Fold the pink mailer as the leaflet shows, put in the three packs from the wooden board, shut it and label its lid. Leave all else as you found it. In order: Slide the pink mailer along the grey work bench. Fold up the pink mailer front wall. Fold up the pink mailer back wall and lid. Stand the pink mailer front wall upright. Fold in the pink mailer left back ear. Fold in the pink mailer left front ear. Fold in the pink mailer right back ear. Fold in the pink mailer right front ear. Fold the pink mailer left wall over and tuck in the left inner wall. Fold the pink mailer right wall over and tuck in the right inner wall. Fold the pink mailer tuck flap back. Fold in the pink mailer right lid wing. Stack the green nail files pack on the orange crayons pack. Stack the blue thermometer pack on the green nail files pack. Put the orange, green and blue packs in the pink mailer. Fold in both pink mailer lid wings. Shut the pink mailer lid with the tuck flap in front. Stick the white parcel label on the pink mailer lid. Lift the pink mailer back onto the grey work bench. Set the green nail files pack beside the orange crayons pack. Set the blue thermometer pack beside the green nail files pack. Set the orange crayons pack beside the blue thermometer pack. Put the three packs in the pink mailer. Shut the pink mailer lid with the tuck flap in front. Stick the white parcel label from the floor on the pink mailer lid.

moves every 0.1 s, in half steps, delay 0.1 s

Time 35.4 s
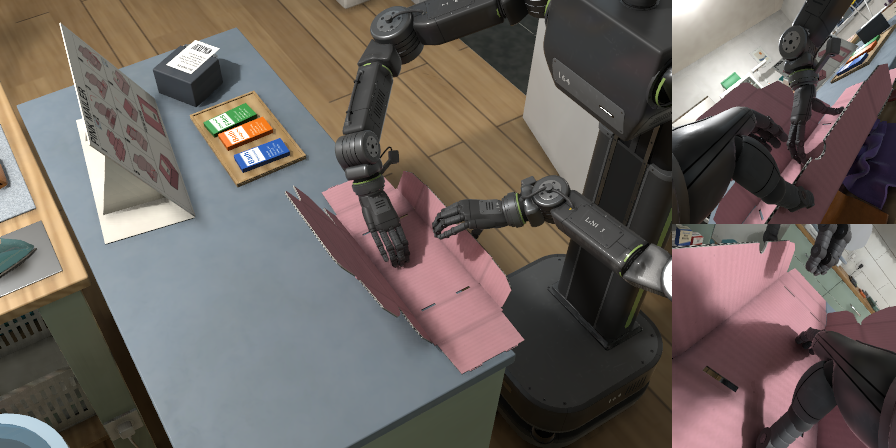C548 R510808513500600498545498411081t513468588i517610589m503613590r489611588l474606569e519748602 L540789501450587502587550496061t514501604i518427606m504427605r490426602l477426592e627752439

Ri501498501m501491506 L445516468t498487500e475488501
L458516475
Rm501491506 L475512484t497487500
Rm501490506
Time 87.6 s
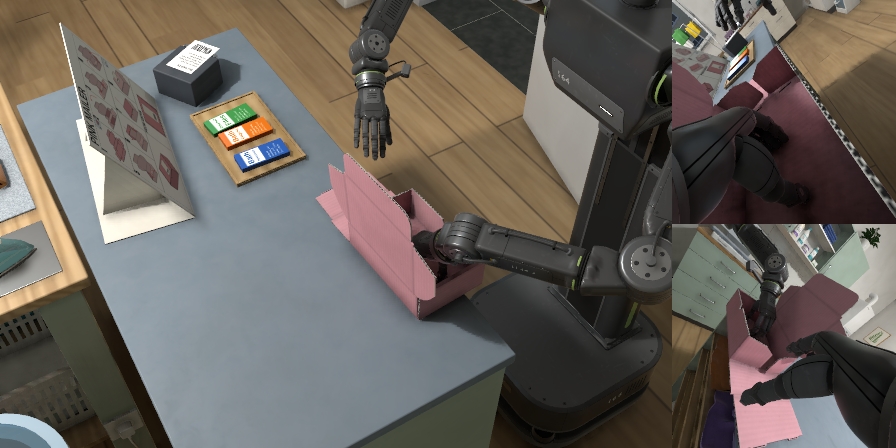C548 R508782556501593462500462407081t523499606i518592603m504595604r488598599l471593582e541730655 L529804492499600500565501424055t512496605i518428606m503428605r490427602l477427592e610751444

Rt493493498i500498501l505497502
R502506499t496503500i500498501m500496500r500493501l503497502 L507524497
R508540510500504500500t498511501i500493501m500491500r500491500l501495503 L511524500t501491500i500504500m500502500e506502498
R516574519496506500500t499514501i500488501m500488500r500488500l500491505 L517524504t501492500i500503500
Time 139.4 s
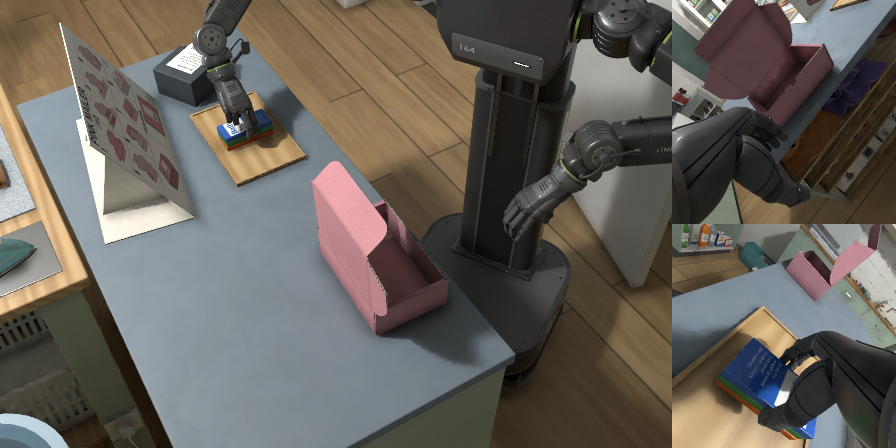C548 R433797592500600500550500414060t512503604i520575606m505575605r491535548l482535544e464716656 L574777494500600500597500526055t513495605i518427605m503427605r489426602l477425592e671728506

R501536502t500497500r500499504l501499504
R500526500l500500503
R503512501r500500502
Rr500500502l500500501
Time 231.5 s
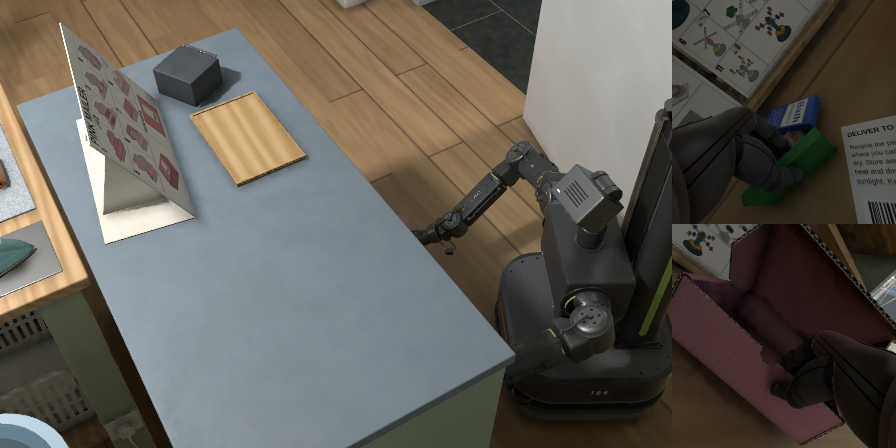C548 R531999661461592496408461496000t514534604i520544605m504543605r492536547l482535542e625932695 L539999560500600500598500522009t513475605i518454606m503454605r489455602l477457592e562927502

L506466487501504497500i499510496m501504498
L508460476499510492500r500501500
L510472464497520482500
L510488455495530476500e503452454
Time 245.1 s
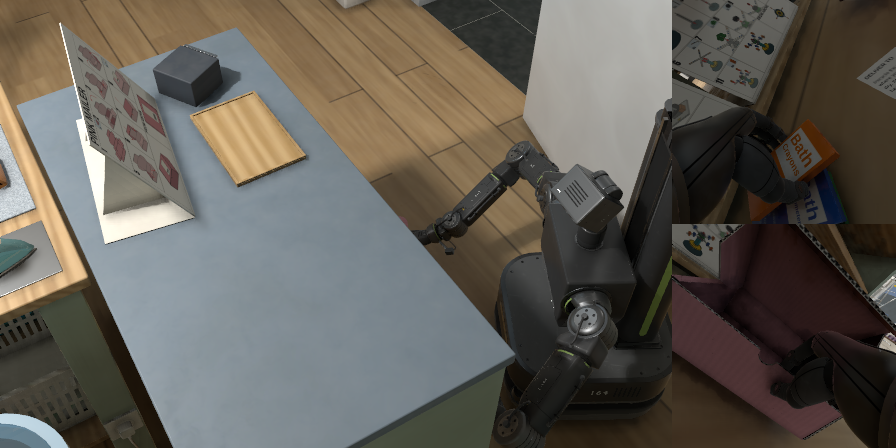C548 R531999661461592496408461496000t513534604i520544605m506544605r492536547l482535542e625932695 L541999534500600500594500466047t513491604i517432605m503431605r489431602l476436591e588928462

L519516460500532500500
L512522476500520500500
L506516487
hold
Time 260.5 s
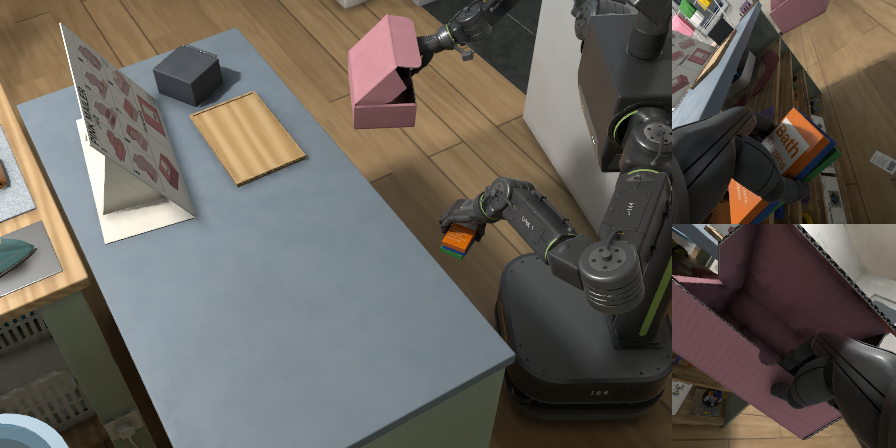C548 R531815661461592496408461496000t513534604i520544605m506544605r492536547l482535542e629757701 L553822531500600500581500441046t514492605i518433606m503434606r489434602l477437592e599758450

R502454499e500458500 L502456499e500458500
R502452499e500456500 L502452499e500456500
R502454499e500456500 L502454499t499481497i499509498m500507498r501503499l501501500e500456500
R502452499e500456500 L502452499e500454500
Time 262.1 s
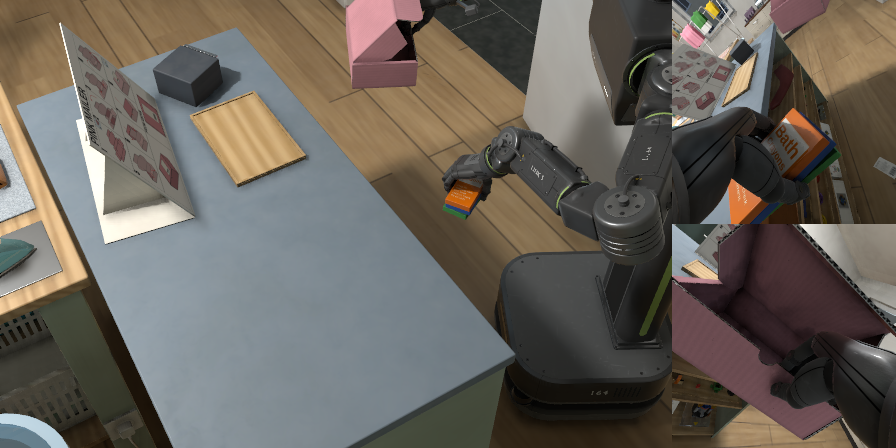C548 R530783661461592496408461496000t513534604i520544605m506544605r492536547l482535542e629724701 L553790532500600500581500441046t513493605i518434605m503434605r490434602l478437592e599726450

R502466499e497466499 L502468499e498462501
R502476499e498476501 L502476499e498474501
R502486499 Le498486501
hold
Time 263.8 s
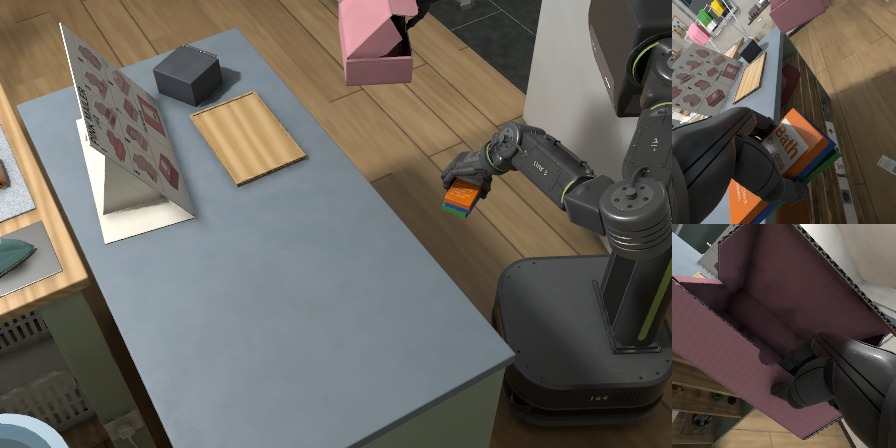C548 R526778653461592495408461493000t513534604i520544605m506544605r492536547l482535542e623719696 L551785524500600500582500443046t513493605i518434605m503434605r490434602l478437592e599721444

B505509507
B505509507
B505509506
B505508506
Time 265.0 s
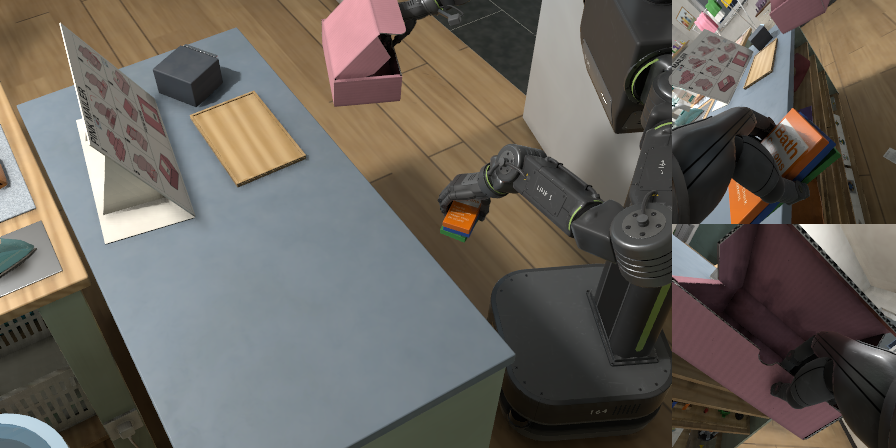C548 R517777638461592494409461489000t513534604i520544605m506544605r492536547l482535542e612719685 L548785511500600500584500446046t513493605i518434605m503434605r490434602l477437592e600721433

hold
B501501501
Rt505524488m498484489 B501503502
B502505503
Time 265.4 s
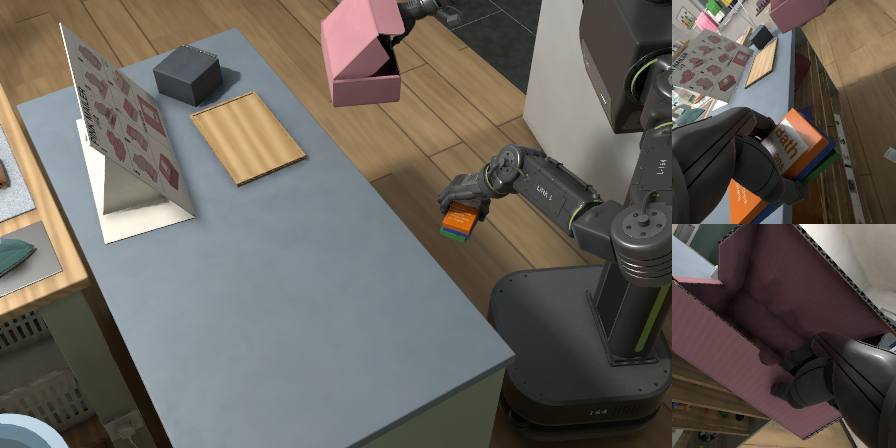C548 R517777637461592493409461489000t513534604i520544605m505544605r492536547l482535542e611719685 L548785510500600500585500447046t513493605i518434605m503434605r490434602l477437592e601721432

B503506504
Ll501501500 B504506505
B504507505
B504508505
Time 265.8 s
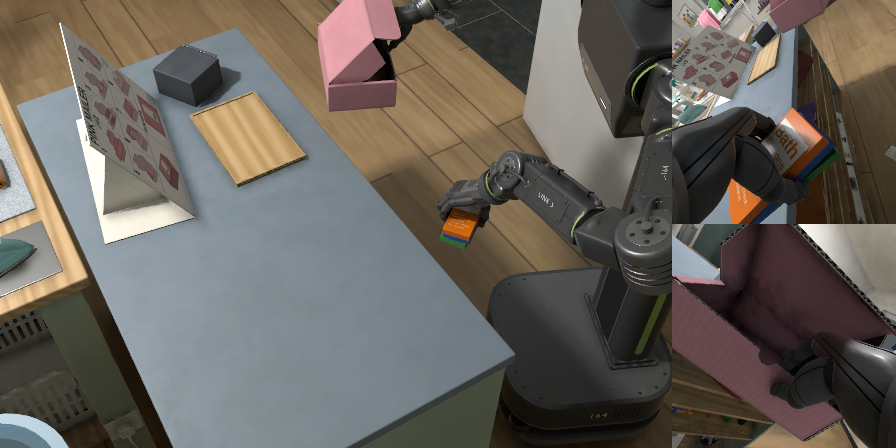C548 R514777632461592493409461488000t513534604i520544605m505544605r492536547l482535542e608719681 L547785506500600500585500448046t513493605i518434605m503434605r490434602l477437592e601721429

B505508506
B505508507
B505509507
B505509506
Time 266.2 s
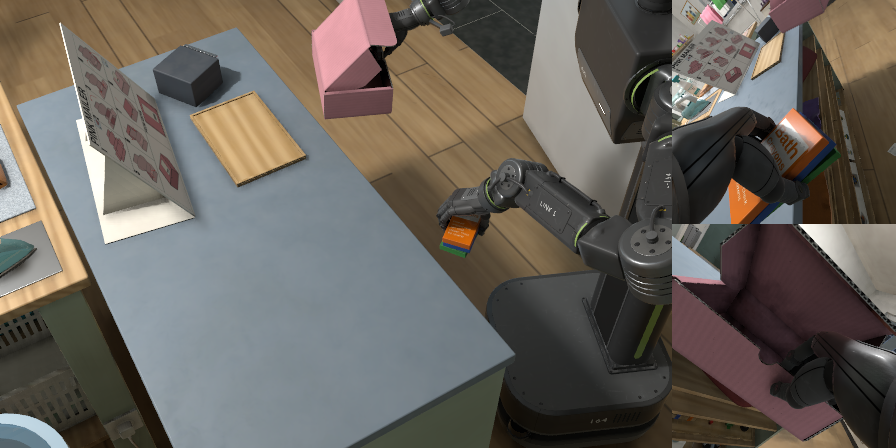C548 R511777626462592492409461486000t513534604i520544605m505544605r492536547l482535542e604719677 L547785500500600500586500450046t513493605i518434605m503434605r490434602l477437592e602721424

B505509506
B505509506
B504508506
B504507506
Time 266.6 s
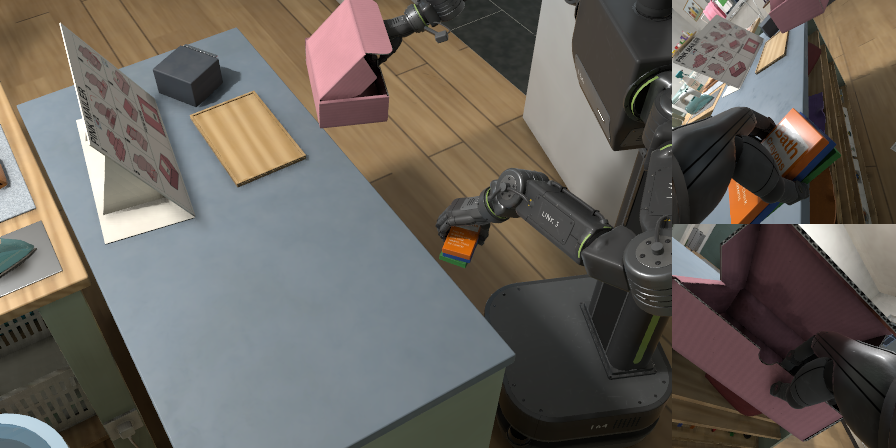C548 R508777620462592492409461484000t513534604i520544605m505544605r492536547l482535542e600719672 L546785494500600500587500451046t513493605i518434605m503434605r490434602l477437592e602721419

B504506505
B503505504
B502504503
hold
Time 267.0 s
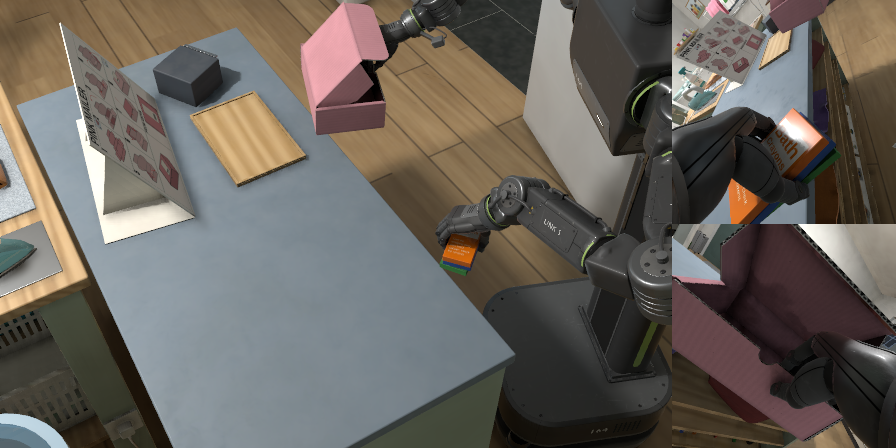C548 R506777615462592491410461483000t513534604i520544605m505544605r492536547l482535542e598719669 L546785491500600500588500452046t513493605i518434605m503434605r490434602l477437592e603721416

B501502501
hold
hold
B501502502
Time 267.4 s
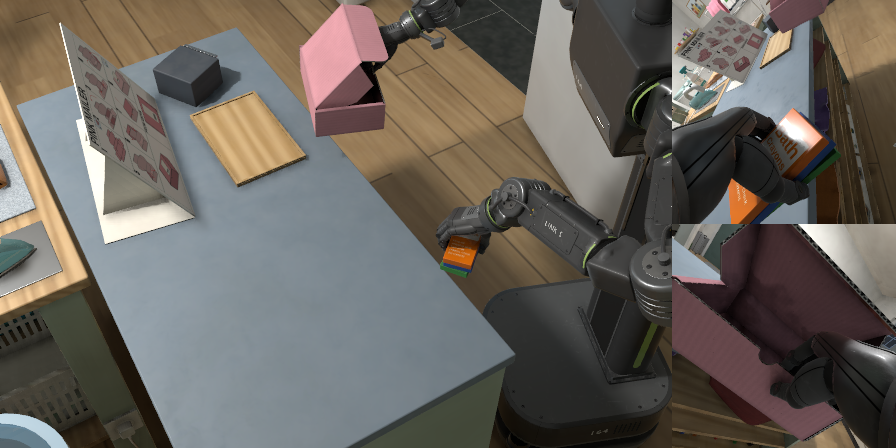C548 R506777615462592491410461483000t513534604i520544605m505544605r492536547l482535542e597719669 L546785490500600500588500452046t513493605i518434605m503434605r490434602l477437592e603721416

B502504503
B503505503
B503506504
B504507505
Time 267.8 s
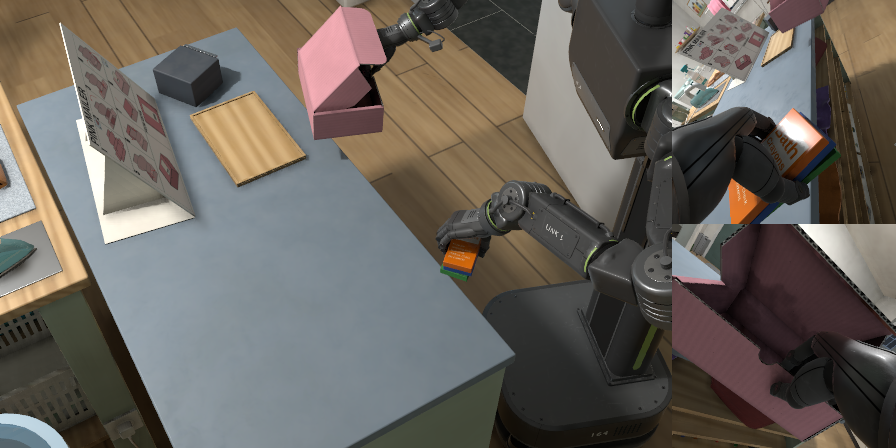C548 R504777611462592491410461482000t513534604i520544605m505544605r492536547l482535542e595719666 L545785487500600500588500453046t513493605i518434605m503434605r490434602l477437592e603721413

Rt503524488 B505508506
B505508506
B505508506
B505509507
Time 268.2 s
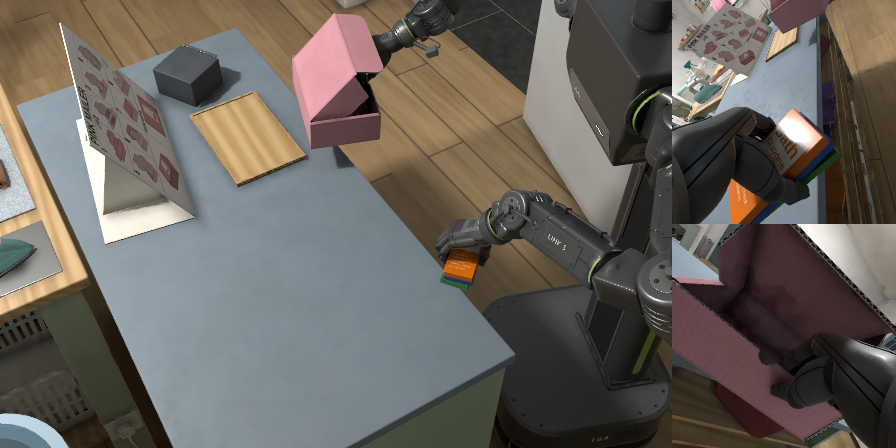C548 R501777605462592490410461480000t513534604i520544605m505544605r492536547l482535542e591719661 L545785481500600500589500455046t513493605i518434605m503434605r490434602l477437592e604721409

B505509507
B505509507
B504509506
B504508506
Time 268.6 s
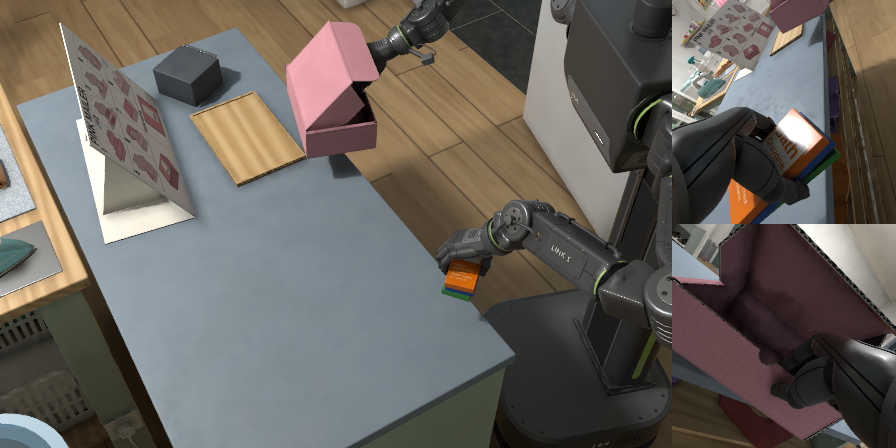C548 R498777598462592489411461478000t513534604i520544605m505544605r492536547l482535542e587719656 L544785475500600500590500457046t513493605i518434605m503434605r490434602l477437592e605721404

B504507505
B504506505
B503505504
B502504503
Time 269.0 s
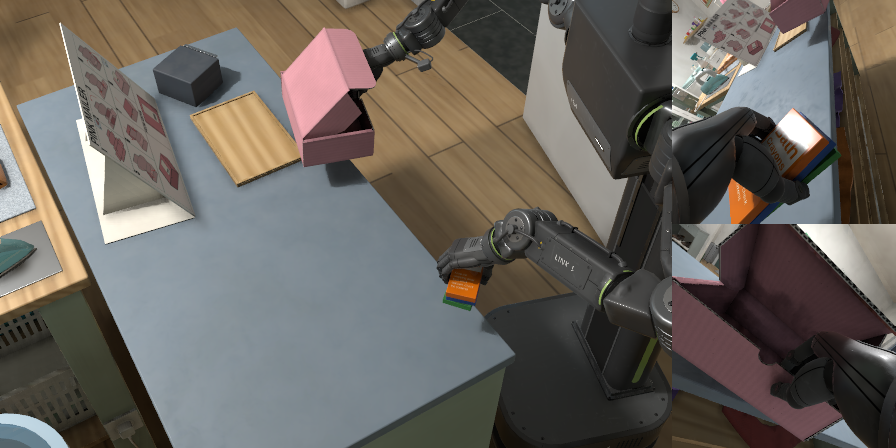C548 R496777593463592489411461477000t513534604i520544605m505544605r492536547l482535542e584719653 L544785471500600500591500458046t513493605i518434605m503434605r490434602l477437592e606721401

B502503502
hold
B500501501
B500502501
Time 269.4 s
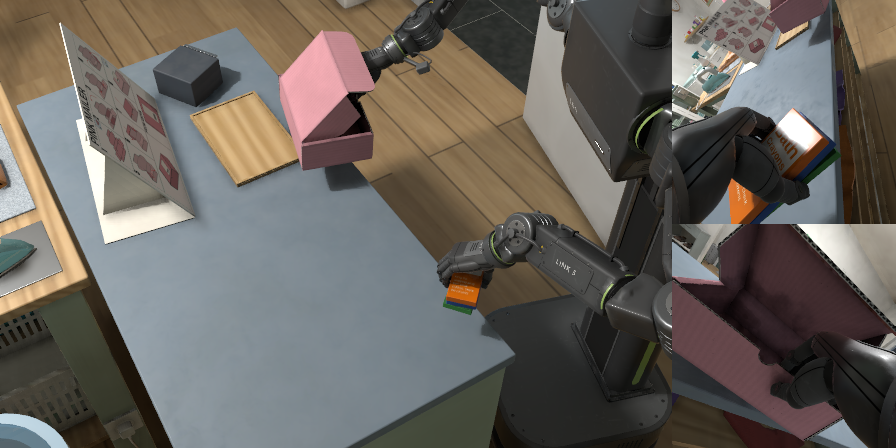C548 R496777591463592488411461477000t513534604i520544605m505544605r492536547l482535542e583719651 L544785470500600500591500459046t513493605i518434605m503434605r490434602l477437592e607721400

B501503501
B502503502
B503505504
B504506505
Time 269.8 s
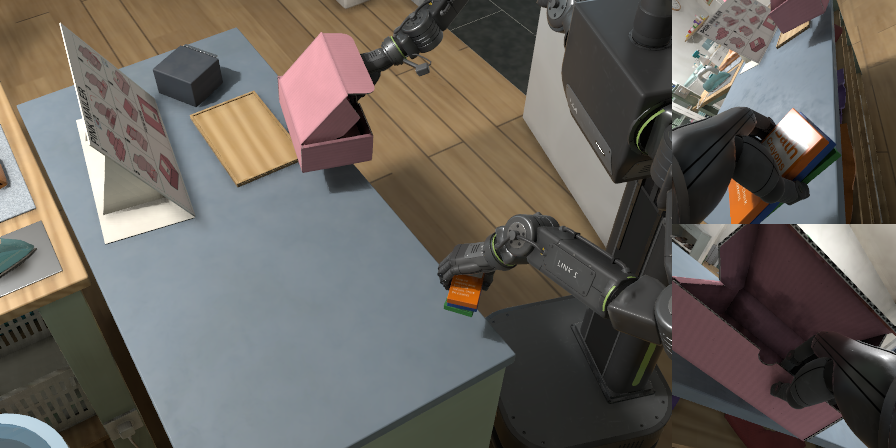C548 R495777590463592488411461476000t513534604i520544605m505544605r492536547l482535542e583719650 L544785468500600500591500459046t513493605i518434605m503434605r490434602l477437592e607721399

B504507505
B504508506
B505509506
B505509507
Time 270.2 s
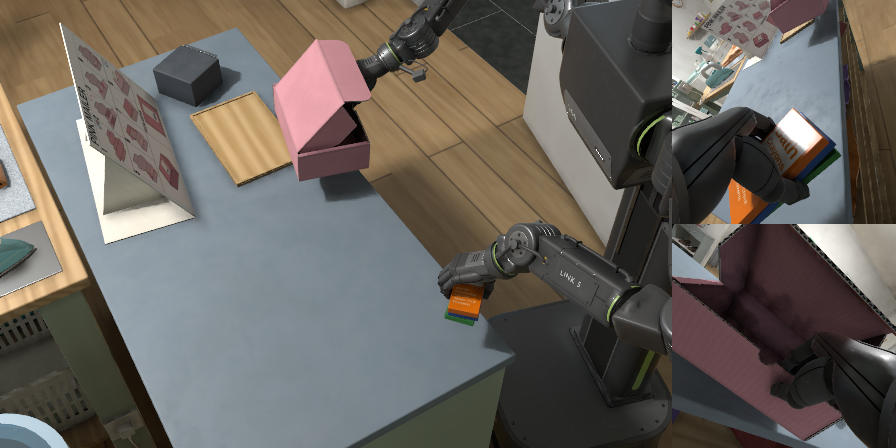C548 R493777583463592487412461475000t513534604i520544605m505544605r492536547l482535542e579719645 L544785462500600500592500461046t513493605i518434605m503434605r490434602l477437592e608721394

B505509507
B505508506
B505508506
Rm498485490 B504508506
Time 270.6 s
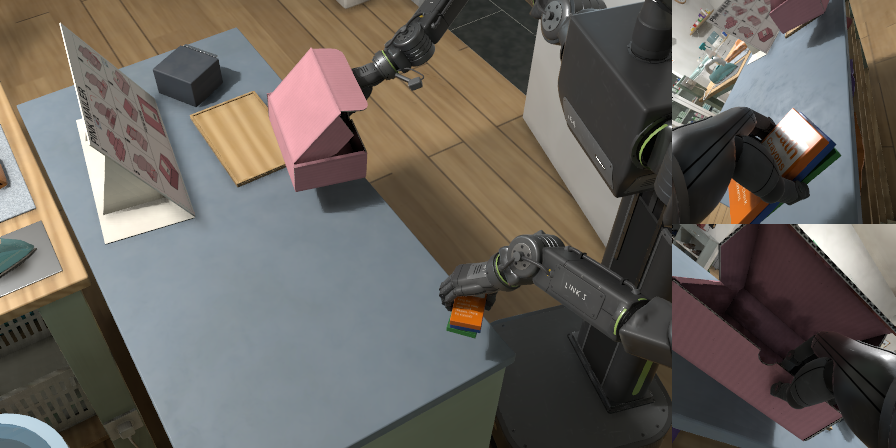C548 R490777576463592487412461473000t513534604i520544605m505544605r492536547l482535542e575719640 L544785456500600500593500463046t513493605i518434605m503434605r490434602l477437592e609721389

B504507505
B504506505
B503505504
B502504503
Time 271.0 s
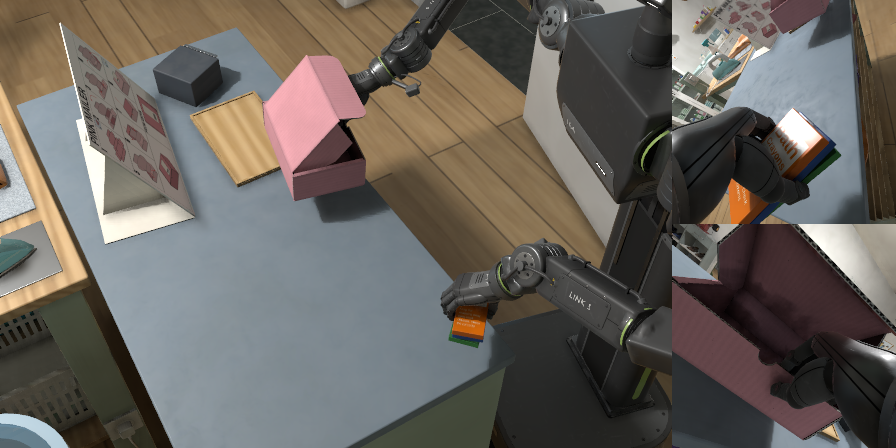C548 R489777571463592486413461472000t513534604i520544605m506544605r492536547l482535542e573719636 L544785452500600500593500464046t513493605i518434605m503434605r490434602l477437592e610721386

B501503502
hold
hold
hold
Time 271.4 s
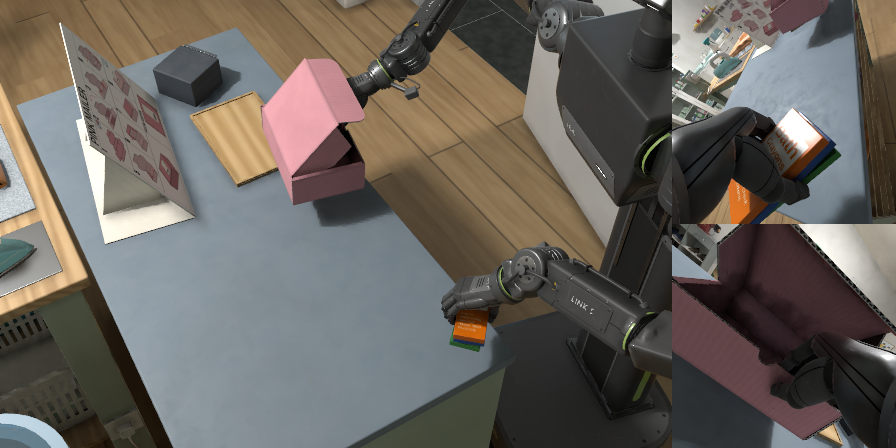C548 R489777569463592486413461471000t513534604i520544605m506544605r492536547l482535542e572719635 L544785451500600500593500464046t513493605i518434605m503434605r490434602l477437592e611721385

hold
hold
hold
R510500470
R516504442500502500500
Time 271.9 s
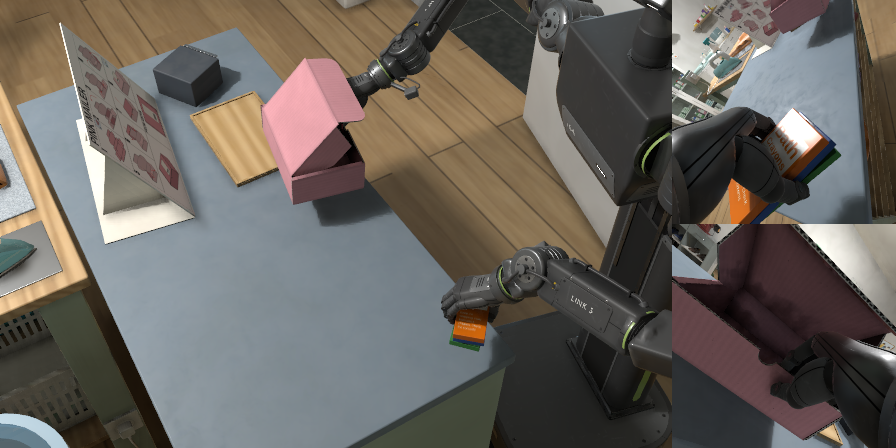C548 R488777569463592486413461471000t513534604i520544605m506544605r492536547l482535542e572720635 L544785451500600500593500464046t513493605i518434605m503434605r490434602l477437592e611721385

R520506419
R522506412500502500500
R523506410500502500500
R524506411500502500500
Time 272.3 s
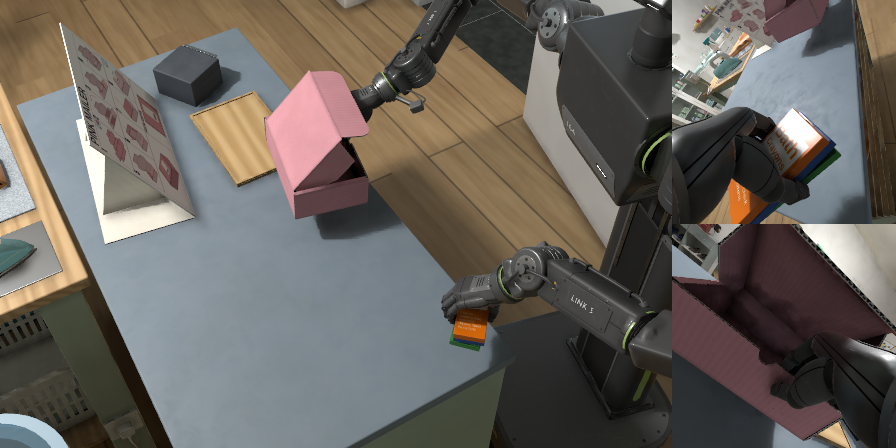C548 R491779556464592487412461472000t513534604i520544605m506544605r492536547l482535542e566733631 L544785451500600500593500464046t513493605i518434605m503434605r490434602l477437592e611721385

R524506411500502500500
R524504411500502500500
R521506410
R521506410498502501500
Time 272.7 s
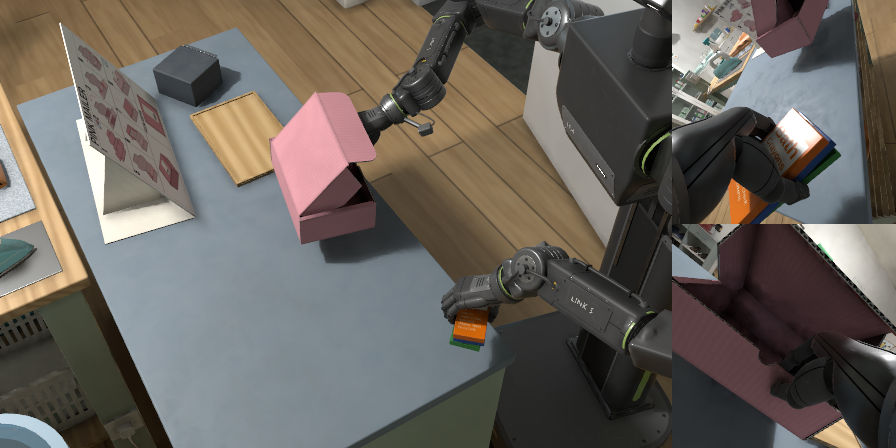C548 R495780541464592487412462473000t513534604i520544605m506544605r492536547l482535542e560748622 L544785451500600500593500464046t513493605i518434605m503434605r490434602l477437592e611721385

R523506410497504499500e460574423
R524504411e460566419
R524506411e462560414
R522506414500502500500e467554414
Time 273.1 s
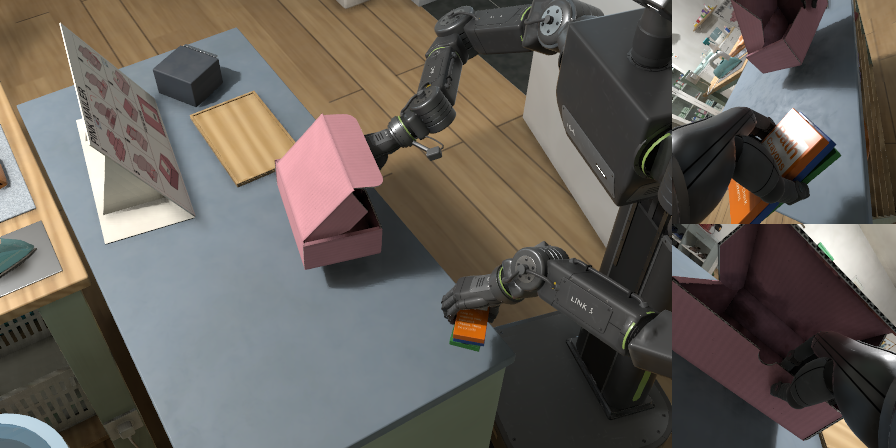C548 R498782526464593488411462475000t513534604i520544605m506544605r492536547l482535542e553761609 L544785451500600500593500464046t513493605i518434605m503434605r490434602l477437592e611721385

R519506428t505525488m498485491e472538427
R520494424499496503500e516582408
R513496446499498503500e599648369
R510504464500502500500e638658352
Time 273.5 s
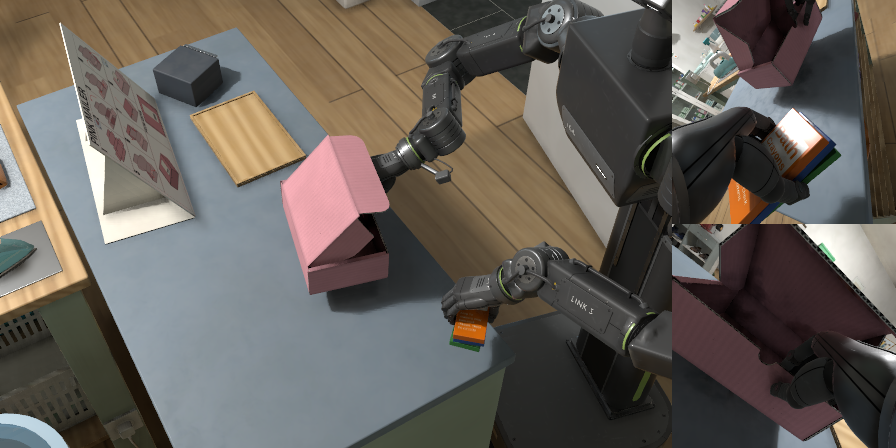C548 R501782512464592487411462474000t513534604i520544605m505543605r492536547l482535542e554774593 L544785451500600500593500464046t513493605i518434605m503434605r490434602l477437592e611721385

R511514472501508497500e630622355
R514514454e593572363
R518514435500506500500e558540383
R517514427
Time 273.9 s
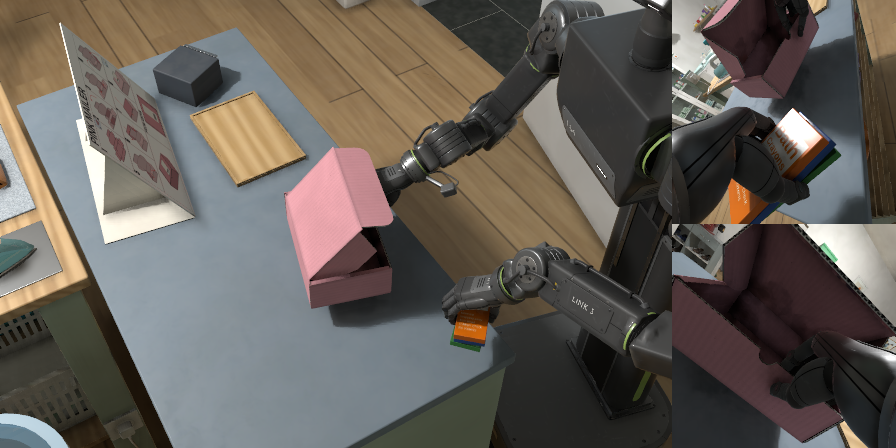C548 R503783504465593488410464476000t513534604i520544605m505543605r492536547l482535542e572791569 L545785451500600500593500464046t513493605i518434605m503434605r490434602l477437592e611721385

R518520435
R516526449
R513530463
R511532472
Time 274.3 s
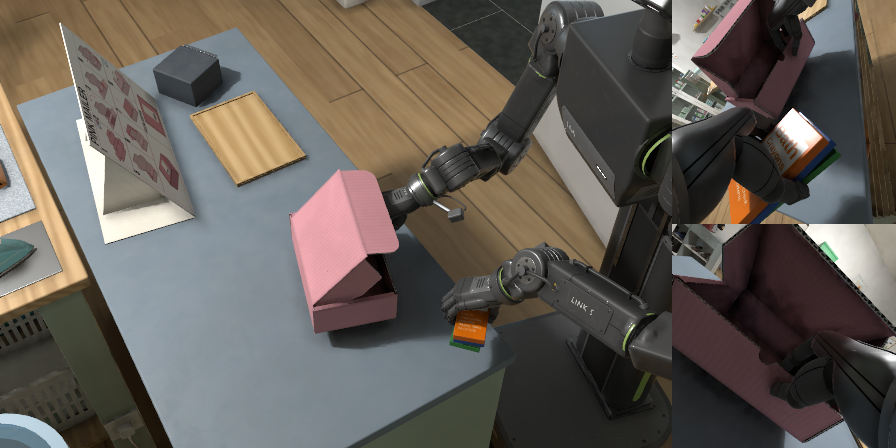C548 R505787493465593489410463478000t513534604i520544605m505543605r492536547l482535542e575792561 L544785451500600500593500464046t513493605i518434605m503434605r490434602l477437592e611721385

R506528483
R505524492500500500500
R502516499
hold
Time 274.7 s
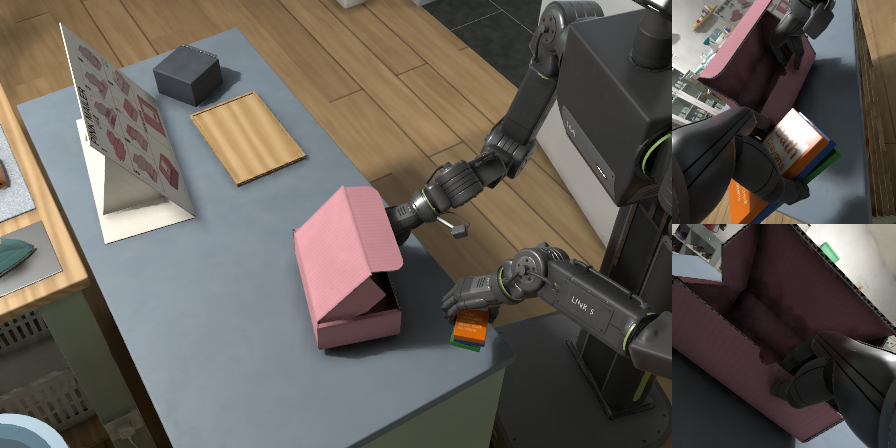C548 R506792490465593489410463478000t513534604i520544605m505543605r492536547l482535542e577793560 L544785451500600500593500464046t513493605i518434605m503434605r490434602l477437592e611721385

hold
hold
Rt503525488
hold
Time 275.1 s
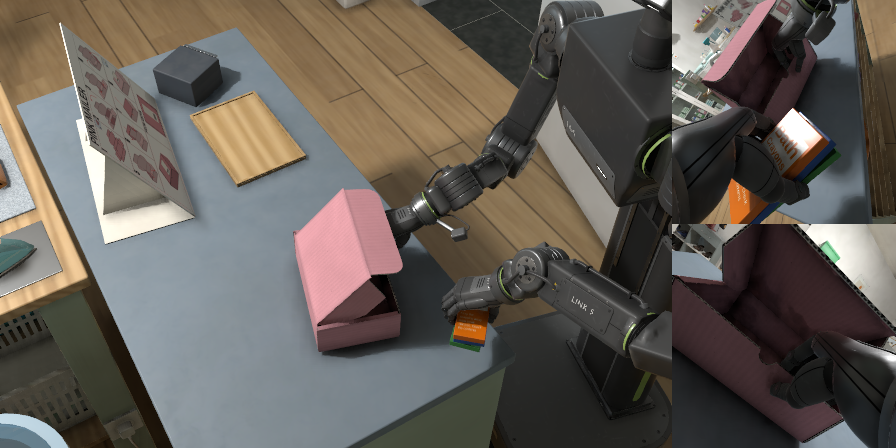C548 R506793490465593489410463478000t513534604i520544605m505543605r492536547l482535542e577793560 L544785451500600500593500464046t513493605i518434605m503434605r490434602l477437592e611721385

hold
R503498503
hold
hold
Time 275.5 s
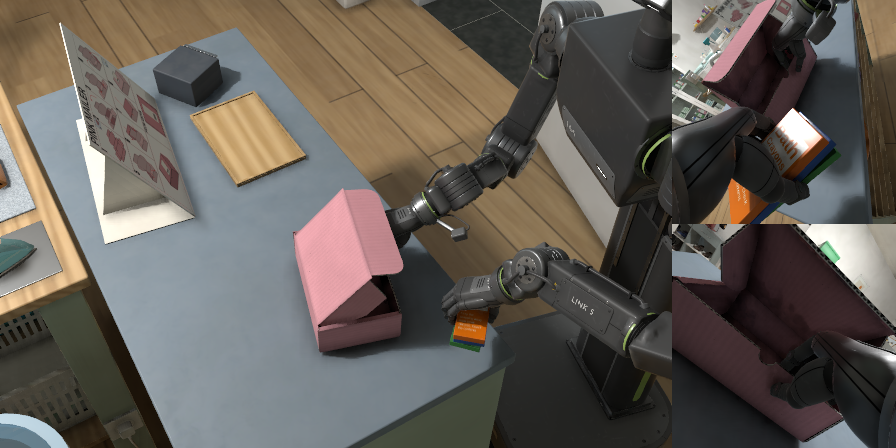C548 R506793490465593489410463478000t513534604i520544605m505543605r492536547l482535542e577793560 L544785451500600500593500464046t513493605i518434605m503434605r490434602l477437592e611721385

hold
Rt503518492i497489495m500490494
R501500504t501505498i499497498m500497498
Rt500499500i500501500m499500500 Li500508500m501506499l499501500
Rt499499500i501501500m498501500
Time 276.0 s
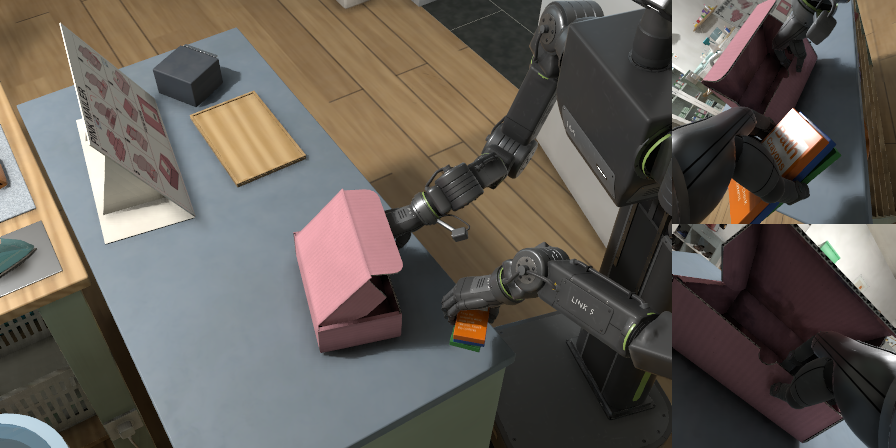C548 R506793490465593489410463478000t513533604i519544605m507544605r492536547l482535542e577793560 L544785451500600500593500464046t513493605i518434605m503434605r490434602l477437592e611721385

Rt500498500i500501500m499501500
R503496501t500498500i500502500m500502500
R503484501500502506500t500494500i500507500m500507500r500500501l500500501
R505468502500502511500t500489500i500512500m500512500r500498503l500499504
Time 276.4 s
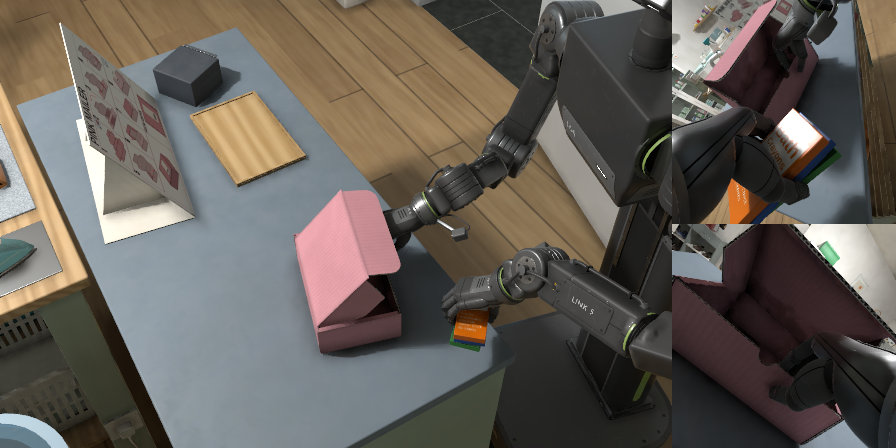C548 R506793490465593489410463478003t513530604i520546605m505546605r492536547l482535542e577793560 L544785451500600500593500464046t513493605i518433606m504434606r490434602l476437592e611721385

R505458502499502515500i500511500m500512500r500497504l500499503
R507454508498498516500r500499504l501498503
R518458525498488516500r500500503l501499503 Lt500481497l501500500
R531466546496474512500r500500502l500500503
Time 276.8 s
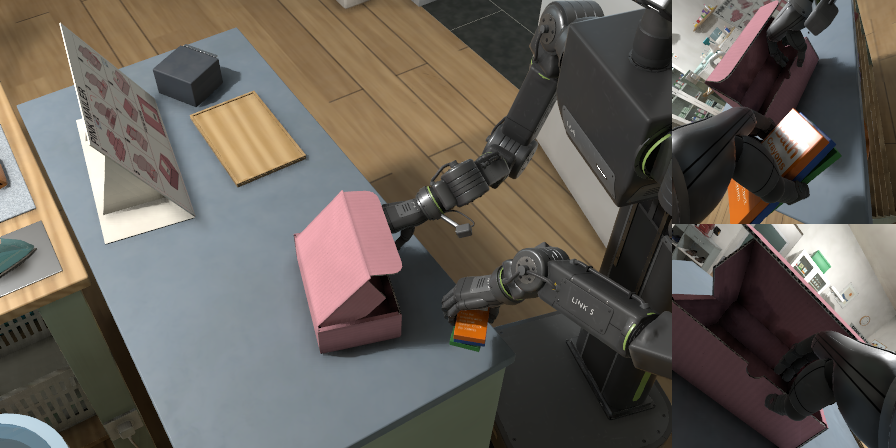C548 R507787490458590489413457478026t513520604i520558605m505559605r492534551l482533546e577793560 L544785451500600500593500464046t513493605i518433606m504434606r490434602l476437592e611721385

R539472566497464510500r500500502e504488621
R539474579497458508500r500500502e499474646
R528470594497458508500l500500501e492454666
R513464606494458507500r500500502
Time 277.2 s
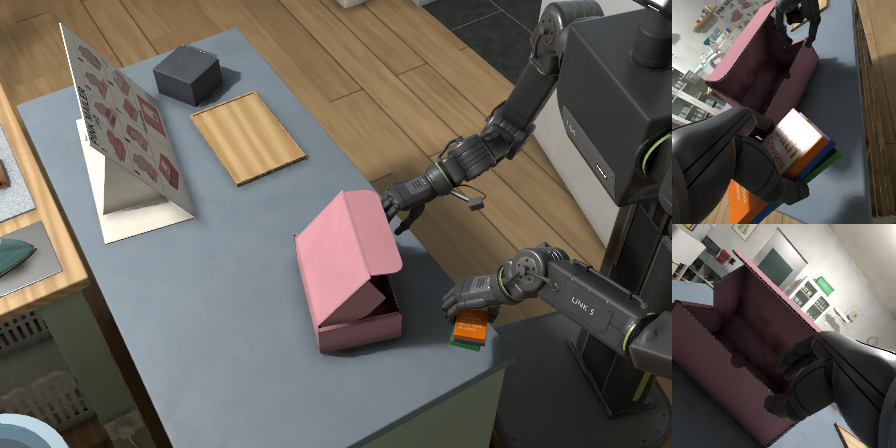C548 R513781501455587478422450462028t513519604i520559605m505560605r492534554l482533549e578790584 L545785451500600500593500464046t513492604i518433606m504433606r490434602l477437592e611721385

R497456615494458507500
R487452621494458507500l501500501
R484450624494458507500
R484450618494462507500
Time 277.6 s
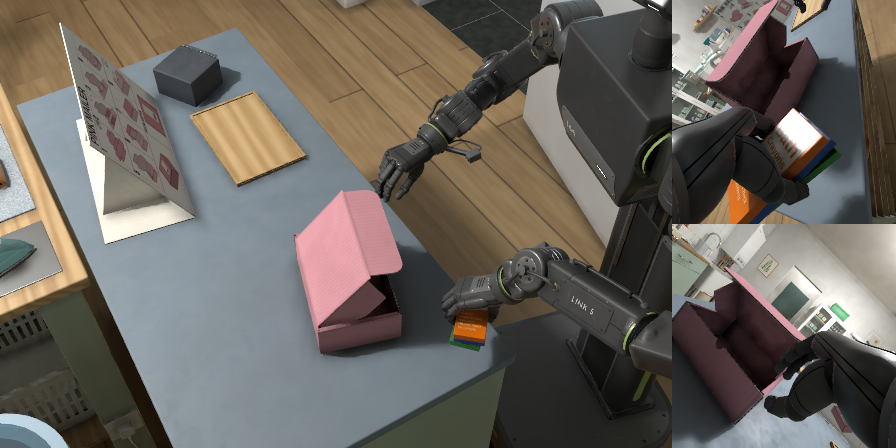C548 R512775520459584465436446446028t513519604i520559605m505560605r492534556l482533550e577768617 L544785451500600500593500464046t513492604i518433606m504433606r490434602l477437592e611721385

R489460582495472504500
hold
hold
hold
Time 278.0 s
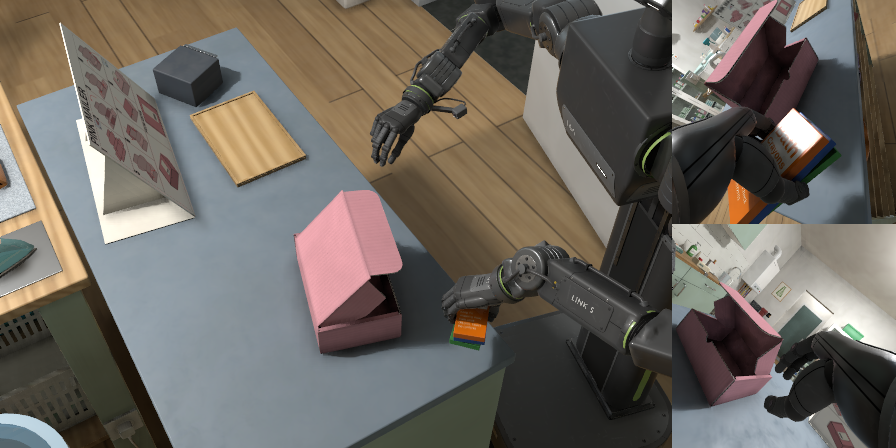C548 R511769532463582457446443438028t513519604i520559605m505560605r492534556l482533550e577747630 L544785451500600500593500464046t513492604i518433606m504433606r490434602l477437592e611721385

hold
hold
hold
R501496485487494510500 L494496513500492504500
R500494466474488516500 L485494527501486508500
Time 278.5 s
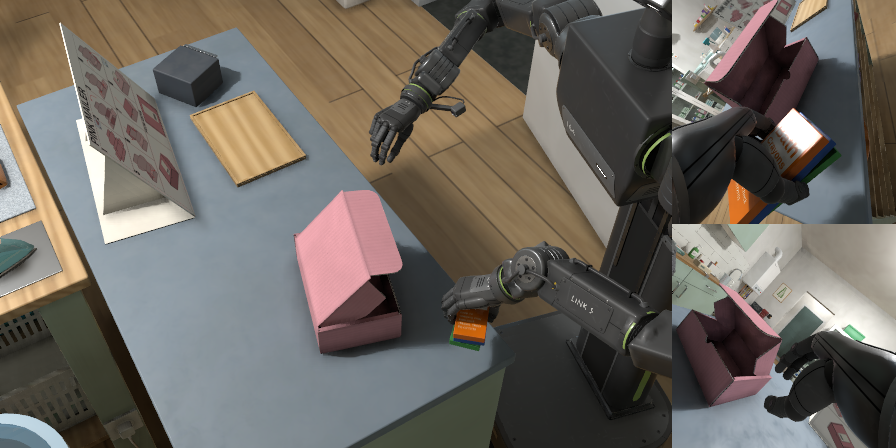C548 R510769532463582457446443438028t513519604i520559605m505560605r492534556l482533550e577748630 L544785451500600500594500465046t513492604i518433606m504433606r490434602l477437592e610721385

R499492453467482521500 L478492538501482513500
R498492449464480523500 L475492542501480513500
R497492448464480523500 L475490542501478514500
R499494447462480523500 L476490544501478514500
